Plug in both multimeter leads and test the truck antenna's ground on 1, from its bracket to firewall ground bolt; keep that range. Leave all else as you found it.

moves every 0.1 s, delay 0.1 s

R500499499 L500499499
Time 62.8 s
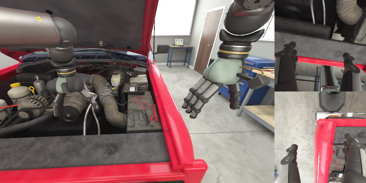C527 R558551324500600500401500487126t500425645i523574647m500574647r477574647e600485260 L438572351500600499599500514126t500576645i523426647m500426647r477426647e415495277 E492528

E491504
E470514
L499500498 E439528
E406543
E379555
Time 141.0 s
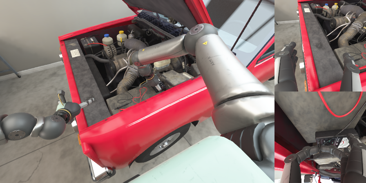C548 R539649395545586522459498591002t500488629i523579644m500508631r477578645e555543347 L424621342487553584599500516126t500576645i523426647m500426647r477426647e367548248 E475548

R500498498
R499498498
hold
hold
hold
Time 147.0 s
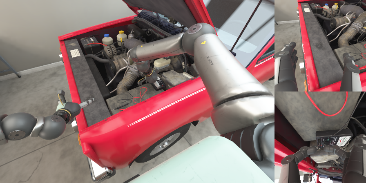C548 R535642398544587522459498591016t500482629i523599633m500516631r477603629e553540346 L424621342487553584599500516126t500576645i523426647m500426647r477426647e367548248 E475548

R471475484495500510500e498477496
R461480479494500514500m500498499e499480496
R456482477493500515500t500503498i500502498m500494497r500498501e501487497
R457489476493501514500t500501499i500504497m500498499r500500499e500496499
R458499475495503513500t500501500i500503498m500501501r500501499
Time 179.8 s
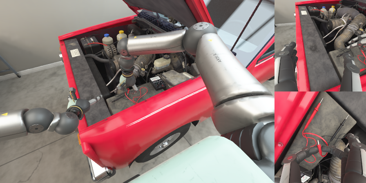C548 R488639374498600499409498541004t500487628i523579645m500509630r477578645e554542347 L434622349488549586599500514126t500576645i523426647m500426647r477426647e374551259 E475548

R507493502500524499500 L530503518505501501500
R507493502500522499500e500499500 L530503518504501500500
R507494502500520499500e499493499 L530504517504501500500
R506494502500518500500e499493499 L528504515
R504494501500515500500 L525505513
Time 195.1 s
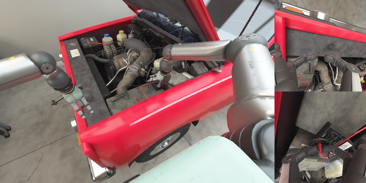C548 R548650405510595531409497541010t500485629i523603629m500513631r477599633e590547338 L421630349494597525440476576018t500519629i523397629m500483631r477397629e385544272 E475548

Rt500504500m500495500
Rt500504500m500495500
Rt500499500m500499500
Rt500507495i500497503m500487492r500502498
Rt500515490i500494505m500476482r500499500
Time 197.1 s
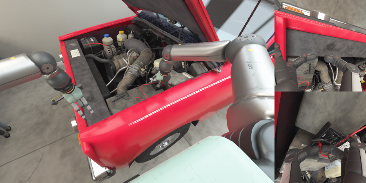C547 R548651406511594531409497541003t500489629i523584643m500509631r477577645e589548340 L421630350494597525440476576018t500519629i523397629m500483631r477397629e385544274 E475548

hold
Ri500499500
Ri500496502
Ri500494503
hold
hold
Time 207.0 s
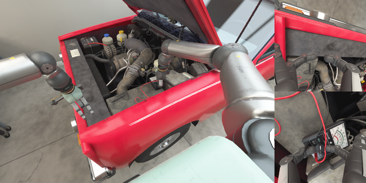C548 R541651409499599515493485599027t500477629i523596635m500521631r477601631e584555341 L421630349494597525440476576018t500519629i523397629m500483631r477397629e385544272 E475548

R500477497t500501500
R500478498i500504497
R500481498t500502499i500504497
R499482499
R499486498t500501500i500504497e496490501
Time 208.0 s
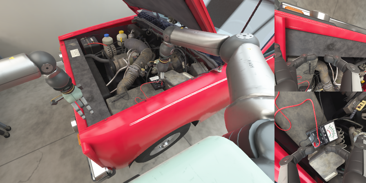C548 R541636409499599515493484599027t500477629i523601631m500521631r477603629e585548341 L421630349494597525440476576018t500519629i523397629m500483631r477397629e385544272 E475548

R498498497500499500500t500502500i500501499m500498500
R492494491500496500500t500505500m500495500e497494501
R485489483500492500500e498488500
R480486476501488500500t500501499i500499501m500498499e500488499
R477486471501485499500t500503498i500496504m500494497r500498502e501487498
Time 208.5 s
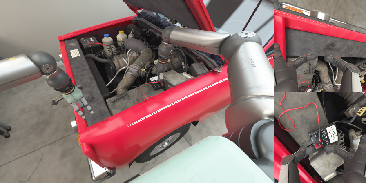C548 R536634404497599515485484598019t500481629i523603629m500517631r477603629e587544339 L421630349494597525440477576018t500519629i523397629m500483631r477397629e385544272 E475548

R477486468503481496500t500501500i500500499m500499500r500500499e500485498
R478488465506477494500t500500499i500500499m500498500r500499500e501488498
R480491463507476493500t500503499i500497502m500494498r500498502e502492498
R480491464507476494500t500500501i500502499m500500501r500503497e500494499
R480491464507475494500t500500501i500501500m500502501r500504496e497493500
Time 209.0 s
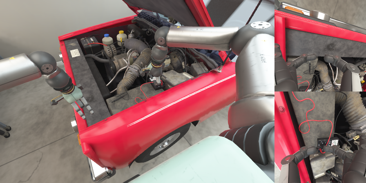C548 R526628389499597523451480585014t500482628i523601630m500514629r477598633e589539338 L421630349494597525440476576018t500519629i523397629m500483631r477397629e385544272 E475548

R480490464508475493500i500502498m500504502e493490501
R480491464508476493500r500503498e487485502
R481492465507477493500r500502498e486483502
R482492468506478494500r500504496e487485502
R484493471505480495500i500502498
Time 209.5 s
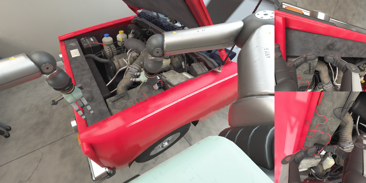C548 R514623369496593537414479546016t500482629i523599633m500516630r477600631e584530338 L421630349494597525440476576018t500519629i523397629m500483631r477397629e385544273 E475548

R487494475505483496500e485486501
R489495479504486496500i500502498e483484501
R491495483504489497500e485488501
R493496486503491497500i500502498
R496498492
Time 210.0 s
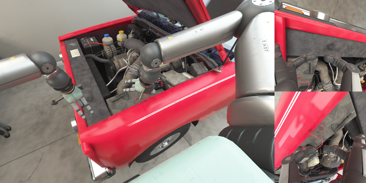C548 R508620358492590543403483518016t500482629i523597634m500516631r477603629e578524339 L421630349494597525440476576018t500519629i523397629m500483631r477397629e385544273 E475548

R499499496
hold
hold
B500499500
B500493499
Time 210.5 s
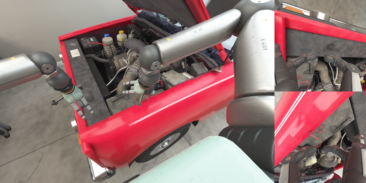C548 R507620356492590543403484516016t500482629i523595635m500516631r477603629e577524339 L421630349494597525440476576018t500519629i523397629m500483631r477397629e385544273 E475548

B501483498
B502470497
B503459496
B503450495
B503445494
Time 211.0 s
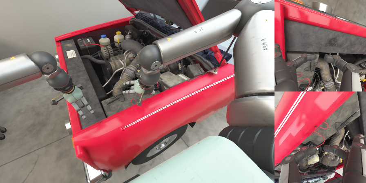C547 R508620357492590543403484516016t500482629i523595635m500516631r477603629e583524341 L422630350494597525439477576018t500519629i523397629m500483631r477397629e390544276 E475548

B503443494
R497498497500499500500i500505496 B503443495
R498498497 B503448495
B503454495
Ri500504496 B502464496
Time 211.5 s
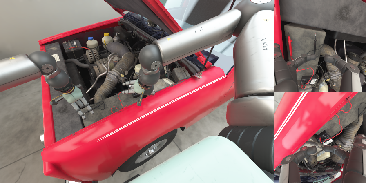C548 R507620356491590543403483515016t500482629i523599633m500516631r477603629e578524339 L421630349494597525440476576018t500519629i523397629m500483631r477397629e386544273 E475548

Ri500503497 B501473497
Ri500503497 B501486499
hold
hold
hold
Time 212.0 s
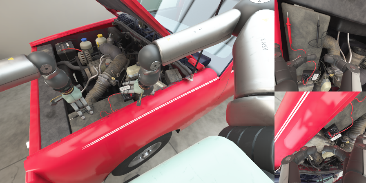C548 R506620356491590543403483515016t500482629i523599632m500516631r477603629e575523338 L420630349493597525440476576018t500519629i523397629m500483631r477397629e383544271 E475548

hold
hold
hold
hold
hold
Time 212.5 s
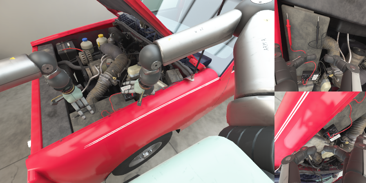C548 R507620356491590543403483515016t500482629i523599632m500516631r477603629e577524338 L421630349494597525440476576018t500519629i523397629m500483631r477397629e385544272 E475548

hold
L497507498496500498500
L496515499491501497500
L495521500488501496500e516505515
L494524501486501495500e522503519
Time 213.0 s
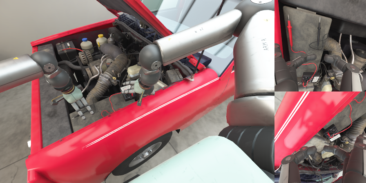C548 R507620356492590543403484515016t500482629i523599632m500516631r477603629e578524339 L420635349497599516440485578018t500519629i523397629m500483631r477397629e389546277 E475548

L495523500487501495500e525503520
L495521500488501496500e527506521
L495517499490501496500e528509519
L496513499492501497500
L498506499
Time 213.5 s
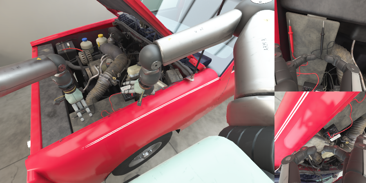C548 R507620356492590543403484515016t500482629i523599632m500516631r477603629e577524338 L417646349506600493441509580018t500519629i523397629m500483631r477397629e402549286 E475548

L499501498
hold
hold
L500505498
L500511498500499500500
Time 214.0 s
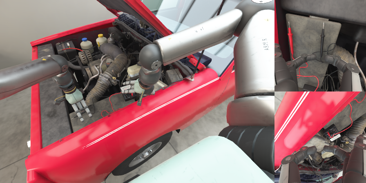C548 R507620356492590543403484515016t500482629i523599632m500516631r477603629e578524338 L417647350506599492441510580018t500519629i523397629m500483631r477397629e403549286 E475548

L500515498
L500515498500499499500
L500514497
L499513497
L499511498
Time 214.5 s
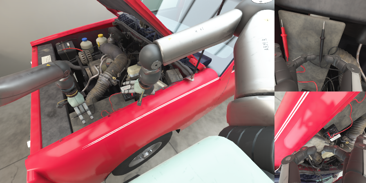C548 R507620356492590543403484515016t500482629i523599632m500516631r477603629e578524338 L417656349507599491440511579018t500519629i523397629m500483631r477397629e404555287 E475548

L500508498
L500504498
hold
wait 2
L500500498
L500502498500500501500
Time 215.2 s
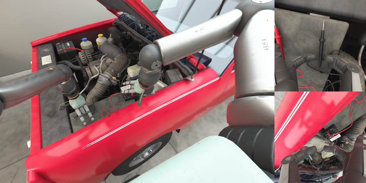C548 R507620356492590543403484515016t500482629i523599632m500516631r477603629e577524338 L417659349507599492440511579018t500519629i523397629m500483631r477397629e405557287 E475548

L500504497
L500504498
L500504498
L500499498
hold
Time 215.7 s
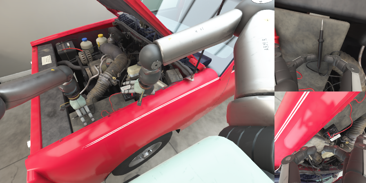C548 R507620356492590543403484515016t500482629i523599632m500516631r477603629e577524338 L416660349506599492440510579017t500518628i523397629m500483631r477397629e405557287 E475548

Lt500501501
Lt500501501
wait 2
Lt500501501
hold
L500500498
Lt500501501
Lt500499501m500502500
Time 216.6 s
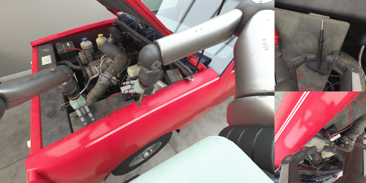C548 R507620356492590543403484515016t500482629i523599632m500516631r477603629e577524338 L417660349506599492440510579018t500519629i523397629m500483631r477397629e405557287 E475548

Lt500495500m500505500
hold
Lm500505500
Lt500497500m500505500
Lt500497500m500505500
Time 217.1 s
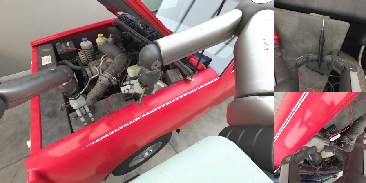C548 R507620356492590543403484515016t500482629i523599632m500516631r477603629e577524338 L417660349506599492440510579008t500514629i523397629m500489631r477397629e405557287 E475548

Lt500499500m500500499
Lt500499499i500502501m500504498r500502501
L500501498t500497498i500506505m500506496r500506505
Li500506505m500507497r500506505
Li500506505r500506505
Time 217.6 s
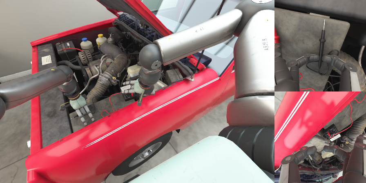C548 R507620356492590543403484515016t500482629i523599632m500516631r477603629e577524338 L417660349506599492440510579005t500513628i523402632m500491630r477402632e405557287 E475548

Li500506505m500505498r500506505
Li500507505r500507505
L500499498i500507504r500507504
L500497498i500507504r500507504
L500494498i500507504r500507504
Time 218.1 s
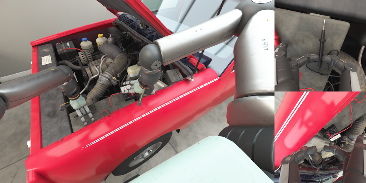C548 R507620356492590543403484515016t500482629i523599632m500516631r477603629e577524338 L417660349506599491440510579005t500513628i523412639m500491630r477412639e405557287 E475548

L500492498
L500492498i500505503r500505503
hold
hold
hold
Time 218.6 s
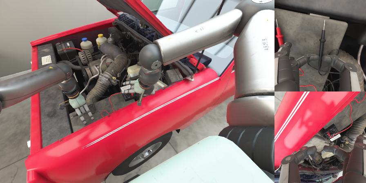C548 R507620356492590543403484515016t500482629i523599632m500516631r477603629e577524338 L417658349506599491440510579005t500513628i523418643m500491630r477418643e405556287 E475548

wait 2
Rt500497500m500504500 L500489497t500495498i500499499m500509495r500499499
Rt500493500m500507500 L500478497t500492496m500513492
Rt500490501m500510500 L498472498501499500500i500502501m500514492r500502501
Rt500489500m500511500 L496471497500497499500i500503502r500503502
Rt500488502m500512502 L491474496499488496500t500492495i500504502r500504502e493484496
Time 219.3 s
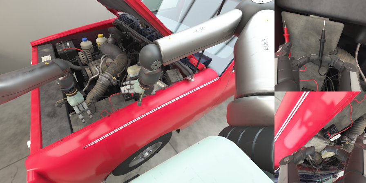C548 R507620356492590543403484515030t500475629i523599632m500523631r477603629e577524338 L416649349506600492439510579003t500513628i523418643m500492630r477418643e401549285 E475548

Rt500488506m500512506 L486480495498479493500e488490493
Rt500487511i500504496m500512511 L483484495498476491500i500502501e485497490
Rt500488513m500511513 L481486495498475491500e482498488
Rt500488511m500511510 L481485495499475491500e480499485
Rt500491506 L481485494499475491500e480502484
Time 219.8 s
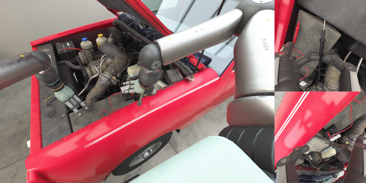C548 R507619356492590543403484515068t500457641i523599632m500543644r477603629e578523338 L409638348522597495415522548003t500512628i523422645m500492630r477422645e391545278 E475548

L482486493498475491500
L482486494498475491500
L483487494498475490500
L483487494499475491500
L482486494499474491500
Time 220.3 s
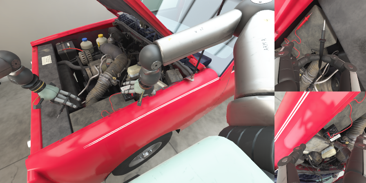C548 R507620356492590543403484515081t500450645i523599632m500548647r477603629e578524339 L400632346537593505407537508003t500512628i523422645m500492630r477422645e381548269 E475548

R499499498 L483485494499475491500
R491501496499499500500 L483486494498475491500
R482502493497497499500 L484487494499475491500
R473504492496496498500 L484489495502475492500
R467505490495495498500 L483490495505475494500
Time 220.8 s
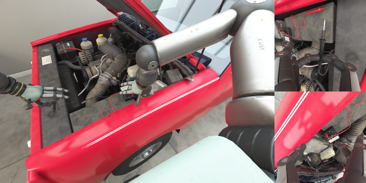C548 R502621355491591540402485513080t500450645i523599632m500548647r477603629e570524341 L390624344545585526424552461003t500512628i523422645m500492630r477422645e367554249 E475548

R462506488494494499500 L482491494507475496500
R458506486494494499500e459501504 L483491494508475497500
R458507486494494498500e457502503 L485491495509475497500
R457508487493494498500e458506502 L485491496509475497500
R457510488493495500500e461510501 L485492496509475497500
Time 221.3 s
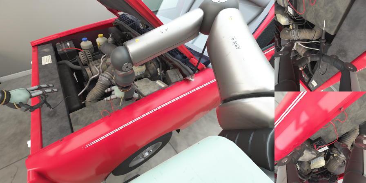C548 R482624349491595530401489505080t500450645i523599632m500548647r477603629e553524343 L381620343533578553450562440003t500512628i523422645m500492630r477422645e361560229 E475548

R458512490493496501500e464513500 L486493496509475497500
R459514491492497501500e465515499 L486492496509474497500
R460516491492498501500e464517497 L486492497509475497500
R459516492493498501500e464517495 L486492497509475497500
R460515492493498501500e464518493 L486493496508476497500
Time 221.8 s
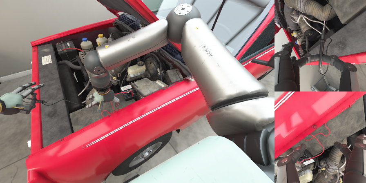C548 R456633343490599513401490499080t500450645i523599632m500548647r477603629e528532342 L371616342502565576488576436003t500512628i523422645m500492630r477422645e360563211 E475548

R464514492493499502500e467518492 L488493497507478498500
R467513492494499502500 L490494498507480498500
R474511494495499501500 L492494499506483498500
R479511495495499501500 L493495498505486499500
R487512497 L495495499504488499500
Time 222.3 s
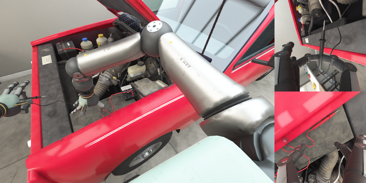C548 R437641339489599501401489498080t500450645i523599632m500548647r477603629e514541337 L363613341475555579515583447003t500512628i523422645m500492630r477422645e360565209 E475548

R496512499 L497496498503491499500
R501508499 L499497499502495500500
hold
L502499499
hold
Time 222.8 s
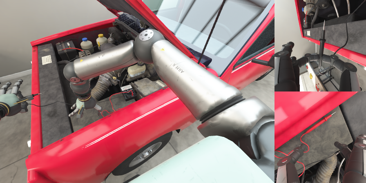C548 R435645339488599500401488498080t500450645i523599632m500548647r477603629e512543337 L361611340467552578521585452003t500512628i523422645m500492630r477422645e360565210 E475548

hold
hold
R503499500 L502499500
L503499501
R503499500
hold
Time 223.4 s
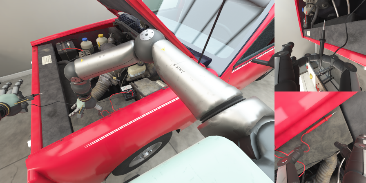C548 R435645339488599500401488498080t500450645i523599632m500548647r477603629e512543337 L362612341467552578521585452003t500512628i523422645m500492630r477422645e360566210 E475548

hold
hold
R504503500
R507507500
R509510501
R509511501
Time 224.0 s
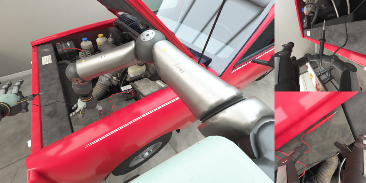C548 R436647339488599500401488498080t500450645i523599632m500548647r477603629e514545338 L361612341467552578521585452003t500512628i523422645m500492630r477422645e360566211 E475548

R508511501
R505510500
R503508499
R502506499
R501503500500500501500
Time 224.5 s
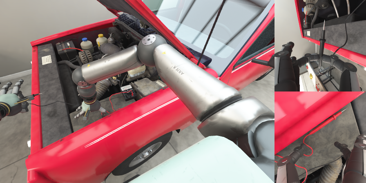C548 R439653340488599500401488498080t500450645i523599632m500548647r477603629e515548339 L361612341467552578521585452003t500512628i523422645m500492630r477422645e360566210 E475548

hold
R502499499
hold
hold
R502501499
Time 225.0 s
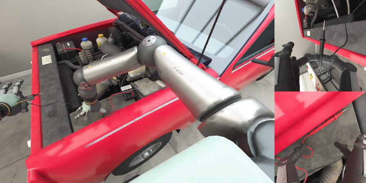C548 R439654340487599500401487498080t500450645i523599632m500548647r477603629e515549339 L361612341467552578521585452003t500512628i523422645m500492630r477422645e360566210 E475548

R502503499
R502504499
R502504499
R502504499
R502499499
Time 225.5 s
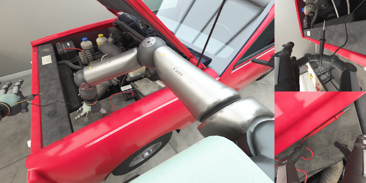C548 R439655340488599500401488498080t500450645i523599632m500548647r477603629e515550339 L361612341467552578521585452003t500512628i523422645m500492630r477422645e360566210 E475548

hold
hold
hold
hold
hold
